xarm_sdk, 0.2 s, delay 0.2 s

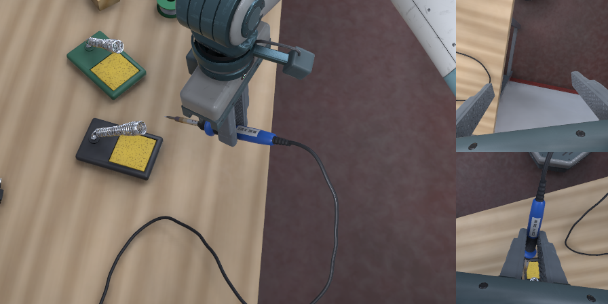R 387 -472 1049, -12 1 -99, 69 72 -7, 18. L 647 -113 1127, 0 0 -100, 0 100 0, 128. Camera 541 -87 1778, -17 -43 -89, -97 25 6
right.set_servo_cartesian([387.0, -471.8, 1048.8, -175.8, -5.2, 135.8])
right.set_gripper_position(119)
left.set_servo_cartesian([646.7, -113.4, 1126.9, 179.9, -0.1, -180.0])
left.set_gripper_position(850)

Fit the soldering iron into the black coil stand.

right.set_servo_cartesian([400.8, -491.3, 1054.7, -179.7, -12.0, 148.5])
right.set_gripper_position(0)
left.set_servo_cartesian([646.9, -113.4, 1126.8, 179.9, 0.0, -180.0])
